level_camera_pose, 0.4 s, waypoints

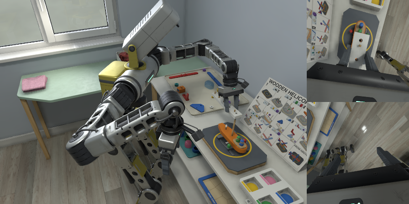R 34 578 524, 0 100 0, -34 0 -94, 110. L 356 695 932, 10 95 -29, -95 0 -32, 41. Base. Camera 917, -2 57 82, 100 4 0
R508644381500600500466500406110 L589674483510595471405500468041 B500500500

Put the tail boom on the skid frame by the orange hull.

L589675483510595471406500467031
